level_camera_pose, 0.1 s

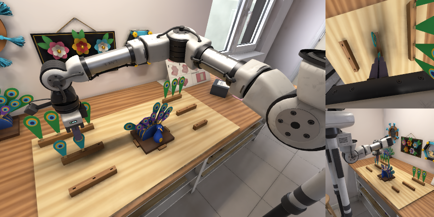R -260 409 364, 0 100 0, -59 0 81, 1. Base. Camera 527, 5 59 80, 100 -8 0
R435602341500600500441500581001 B500500500

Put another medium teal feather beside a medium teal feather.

R435598341500600500441500581000
